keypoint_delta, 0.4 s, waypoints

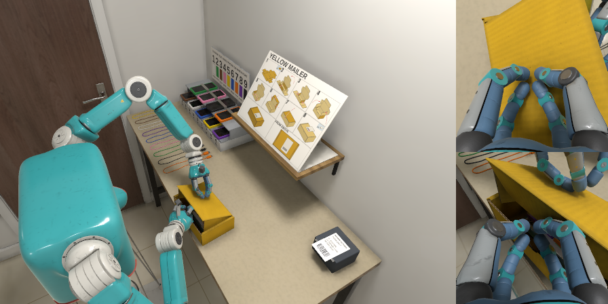R -167 951 756, 13 40 91, 66 65 -38, 12, tips 0 -13 123, 11 0 122, 0 13 123, -13 0 123. L -97 928 816, 24 74 -63, -46 -48 -75, 13, tips 0 13 123, 13 0 123, 0 -13 123, -9 0 122. Base. Camera 1900, 0 65 76, 100 0 0

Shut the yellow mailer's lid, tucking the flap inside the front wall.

R505497497482498501489503500t500500501i519500504m500501500r500500500 L499513498501500501496497494t500500500i500500499m500499500r458500506
